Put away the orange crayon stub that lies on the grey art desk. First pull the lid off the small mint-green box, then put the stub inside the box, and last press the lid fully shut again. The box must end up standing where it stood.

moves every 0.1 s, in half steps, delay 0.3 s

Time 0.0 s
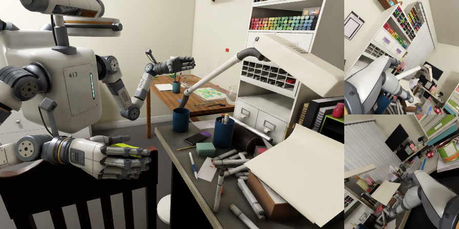C523 R477565351586515550552485416096t515488623i521606624m504606625r487607622l472604602e359583348 L511538488536501407415541468096t515512623i521394624m504394625r487393622l472396602e445603494

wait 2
Li501500500r500511501l500502501
Li502500500m501500500r500542494l502524507
Lm502500500r502564467l506554496
Lr503552448l507561468
Li501500500r502524456l504538454
Ll502512463
Lr500500495l500500483
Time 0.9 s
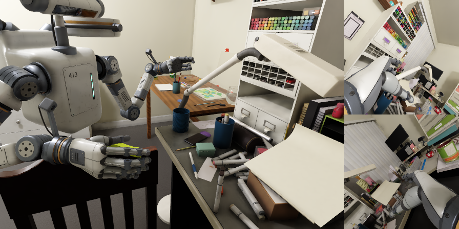C523 R477565351586515550552485416096t515488623i521606624m504606625r487607622l472604602e359583348 L511538488536501407415541468096t515512623i523395624m505394625r488436614l474422609e445603494

Lr500499495l501500494
Lr500499496
Ri501500500r500489501l500498501
Ri502500500m501500500r500458494l502476507
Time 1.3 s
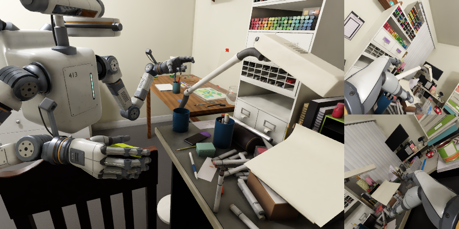C523 R477565351586515550552485416096t515488623i521606624m504606625r487607622l472604602e359583348 L511538488536501407415541468096t515512623i524395624m506394625r490460571l478461563e445603494

Rm502500500r502436467l506446496
Rm502500500r503449447l507439468
Ri501500500r502476456l504462454
Rl502488463
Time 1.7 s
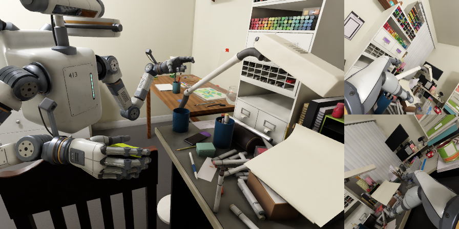C523 R477565351586515550552485416096t515488623i522605624m504606625r487591622l472598605e359583348 L511538488536501407415541468096t515512623i524395624m506394625r490460567l479461559e445603494

Rl500500483
Rr500501495l501500494
Rr500500498 L501504490504502503500
Rr500500498 L505510473511502509500
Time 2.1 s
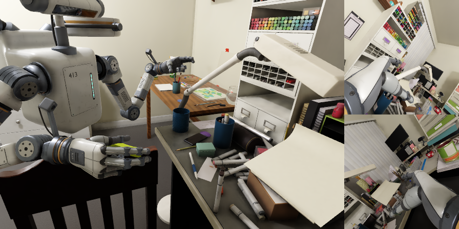C523 R477565351586515550552485416096t515488623i524605624m506606625r490539571l478539565e359583348 L511538488536501407415541468096t515512623i524395624m506394625r490460567l479461559e445603494

Rr500500499 L504518455520506518500
L501524441531510524500
L496530440540512527500
L495534442544514529500
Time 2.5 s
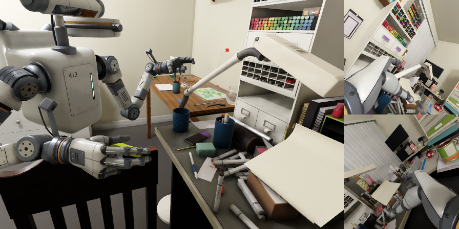C523 R477565351585515550552485416096t515488623i524605624m506606625r490540568l479539560e359583348 L511539485535506407413539470096t515512623i524395624m506394625r490460567l479461559e445603495

L495536444546514528500
L495538446548514526500
L495540446549514524500
L495544444549514520500e544436547
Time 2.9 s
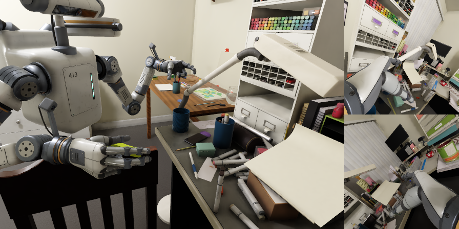C523 R477565351586515550552485416096t515488623i524605624m506606625r490540567l479539559e359583348 L510547473523538410405527487096t515512623i524395624m506394625r490460567l479461559e446598506

L495548444548512516500e545432539
L497548448546508512500e547428532
L500552450544506510500e551430518
L504554451539502505500e552450495
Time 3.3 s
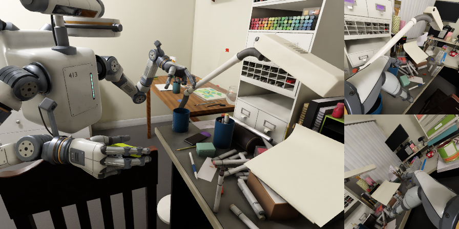C523 R477565351586515550552485416096t515488623i524605624m506606625r490540567l479539559e359583348 L509558461504571430401510504096t515512623i524395624m506394625r490460567l479461559e454585519

L508556453536498501500e555470473
L512560452534496500500
L523576447535490493500
L535590445535482487500
